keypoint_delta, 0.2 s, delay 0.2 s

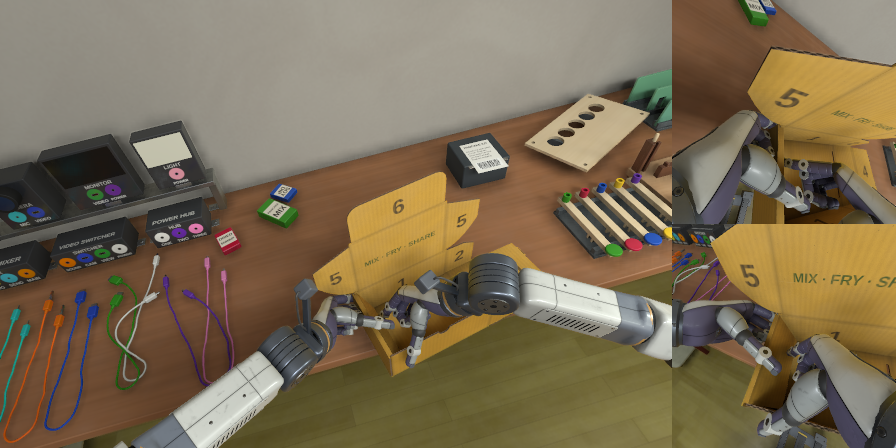R 15 680 334, -49 76 -42, -37 25 89, 71, tips 16 -12 123, 15 104 124, 6 44 75, -10 40 66, -21 39 60. L -22 666 384, 88 42 24, 43 -45 -78, 70, tips 15 12 123, 15 -103 124, 6 -44 74, -10 -40 66, -21 -39 60. Base. Camera 736, -10 73 67, 99 14 0

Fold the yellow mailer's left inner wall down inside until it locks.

R483501504531503494510499469t499506501i500502499m500499500r500500500l501499499 L504501499498500504503497497t500500500i500507502m500500500r500500500l500500500 B500500500
